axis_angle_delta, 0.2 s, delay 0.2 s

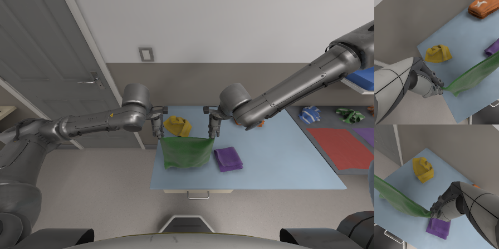R 488 -118 1032, -35 5 -94, 94 5 -35, 0, tips 17 43 136, 25 53 135, 7 54 137, -11 52 132. L 488 127 1032, -35 -5 -94, -94 5 34, 0, tips 17 -40 136, 28 -54 136, 7 -53 135, -11 -51 132. Base. Head 0 48. Camera 135 0 1498, 67 0 -75, 0 -100 0

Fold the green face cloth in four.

right position: 3.7 0.0 -0.8; rotation: 0.03 -0.99 -0.17 0.2; thumb: 0.3 2.5 -0.9; index: -0.4 -1.3 -0.6; middle: -0.1 -0.8 -0.5; ring: 0.0 0.0 0.0
left position: 3.6 0.1 -0.8; rotation: -0.21 -0.90 0.37 0.2; thumb: 0.3 -2.7 -1.0; index: -0.6 1.4 -0.6; middle: -0.1 0.5 -0.3; ring: 0.0 0.0 0.0
base: 0.0 0.0 0.0
